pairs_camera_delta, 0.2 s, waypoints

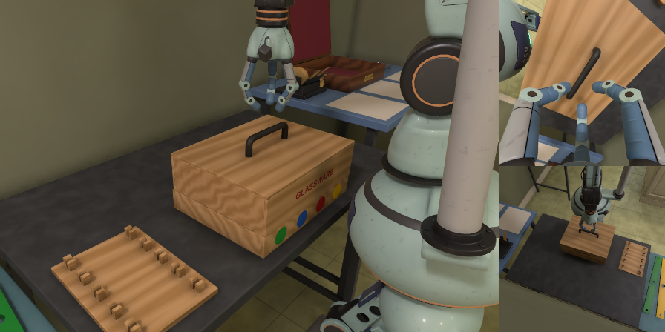R 40 -132 785, -1 89 46, -77 -30 56, 38, tips 0 -27 147, 23 13 147, -23 14 147. Base. Camera 482, 3 -89 -46

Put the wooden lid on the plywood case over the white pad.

position x=+0 y=-10 z=-6 rotation rx=-0.1 ry=+0.1 rz=-0.2 grip=-1 thumb thumb_x=+0 thumb_y=+1 thumb_z=+0 index index_x=+0 index_y=+0 index_z=+0 middle middle_x=+0 middle_y=+0 middle_z=+0 | base forward=+1 left=+0 turn_left=+0.0
